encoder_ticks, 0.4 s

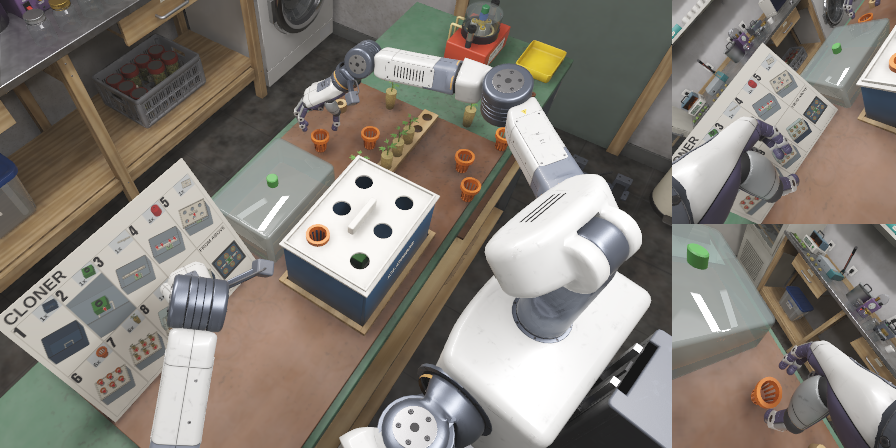R joints 98 33 -107 55 119 -50 -27, 739 -232 96, 0 0 -100, 76 64 0, 59, tips 15 10 125, 24 84 126, 6 84 125, -10 40 66, -22 39 59. L joints 77 72 -49 124 82 -88 35, 469 289 218, -2 1 -100, -97 24 3, 28, tips 15 -25 125, 23 -69 125, 7 -68 125, -10 -40 66, -21 -39 59. Torso joints 643. Base. Camera 37 406 1022, 41 -40 -82, -71 -71 -1
3169,2429,827,2668,3404,1478,1736,59,15,10,125,24,84,126,6,84,125,-10,40,66,-22,39,59,2928,2867,1492,3454,2977,1050,2446,28,15,-25,125,23,-69,125,7,-68,125,-10,-40,66,-21,-39,59,643,0,0,2048

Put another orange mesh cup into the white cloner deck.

3152,2430,829,2672,3397,1494,1735,59,15,9,125,24,85,126,6,84,125,-10,40,66,-22,39,59,2928,2865,1492,3453,2977,1050,2446,28,15,-25,125,23,-68,125,7,-69,125,-10,-40,66,-21,-39,60,643,0,0,2048
